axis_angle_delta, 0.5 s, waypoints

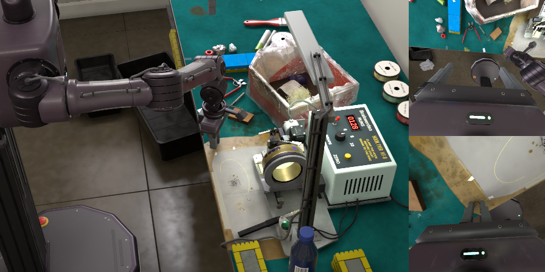R 532 -22 12, 0 0 -100, -50 -87 0, 15. L 557 200 374, 0 0 -100, 0 -100 0, 110. Camera 291 -1465 1454, 10 71 -70, 99 -16 -2

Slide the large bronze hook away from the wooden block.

right position: -2.0 -0.8 -0.3; rotation: 0.00 0.00 1.00 25.8; gripper: 1.4
left position: 0.0 0.0 0.0; rotation: 0.69 -0.71 0.14 0.1
